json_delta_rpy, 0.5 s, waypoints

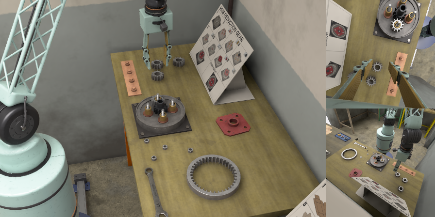R 434 -559 921, -2 0 -100, -9 100 1, 65. Camera -1043 -289 1938, 74 -15 -65, -21 -98 -1

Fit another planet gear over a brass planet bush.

{"arm": {"position": {"x": 41.2, "y": -7.4, "z": -55.2}, "rotation": {"roll": -0.1, "pitch": -1.0, "yaw": 1.5}}}
